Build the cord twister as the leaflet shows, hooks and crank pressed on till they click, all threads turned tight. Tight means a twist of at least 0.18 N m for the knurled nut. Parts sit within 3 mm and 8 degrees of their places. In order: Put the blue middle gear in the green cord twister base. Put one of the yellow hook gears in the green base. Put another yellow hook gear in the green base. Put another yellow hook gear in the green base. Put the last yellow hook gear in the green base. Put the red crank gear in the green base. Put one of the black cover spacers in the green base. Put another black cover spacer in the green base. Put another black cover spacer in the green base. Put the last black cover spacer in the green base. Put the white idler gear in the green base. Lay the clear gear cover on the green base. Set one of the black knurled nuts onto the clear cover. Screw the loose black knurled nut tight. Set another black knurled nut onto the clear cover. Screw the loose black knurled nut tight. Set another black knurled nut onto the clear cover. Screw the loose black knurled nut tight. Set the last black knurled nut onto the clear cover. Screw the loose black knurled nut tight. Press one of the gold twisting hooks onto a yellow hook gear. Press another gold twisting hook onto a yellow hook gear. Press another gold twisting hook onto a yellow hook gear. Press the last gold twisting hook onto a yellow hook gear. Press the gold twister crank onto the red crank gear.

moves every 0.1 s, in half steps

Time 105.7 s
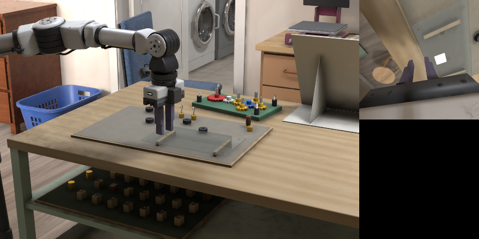C518 R491627617500600500562500578028e413572663

B526464500
B524466500
B522469500
B520472501
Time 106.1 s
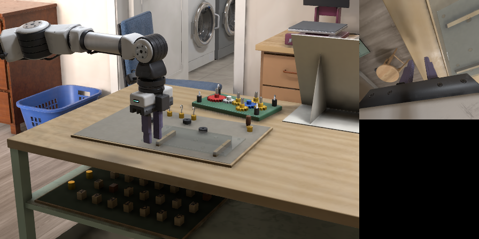C518 R483627601500600500562500579028e405572648

B518476500
B515480500
B512484500
B509487500
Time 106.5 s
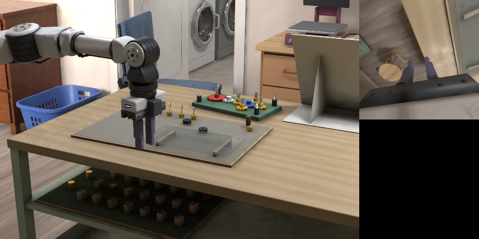C518 R479627592500600500562500579028e401572638

B506491500
B504495500
hold
hold
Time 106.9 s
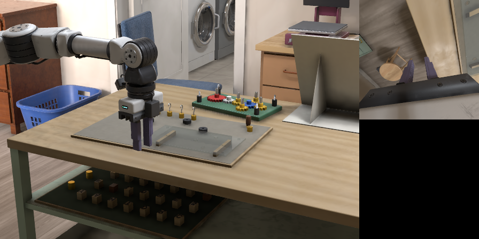C518 R478627590500600500562500579028e400572635

hold
hold
hold
R501492498
R503482493500500500540
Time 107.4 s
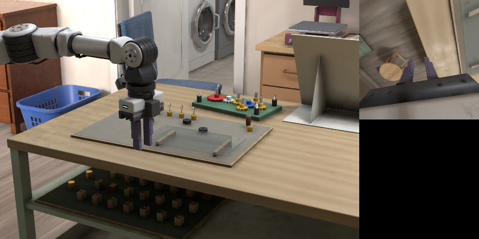C518 R478626590500600500562500579028e400572635

R502472472500502500540
R498472446500502500540
R494480418500502500540
R493492402500500500540
